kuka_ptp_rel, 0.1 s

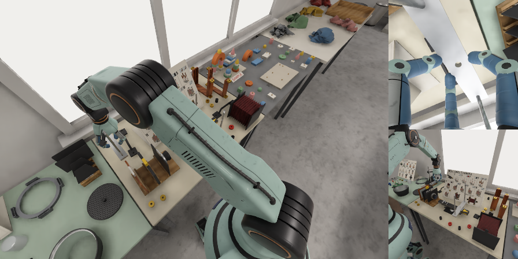R joints -30 52 69 2 54 -19, 531 332 132, -4 7 -100, 68 73 2, 37, tips 0 -27 144, 28 17 147, -19 5 143. Torso joints 310. Base. Camera 34 178 771, 50 -26 -83, -46 -89 0

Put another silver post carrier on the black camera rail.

PTP_REL {A1 0.93, A2 -3.34, A3 3.40, A4 0.09, A5 -0.03, A6 -0.98}
GRIP(22.6)
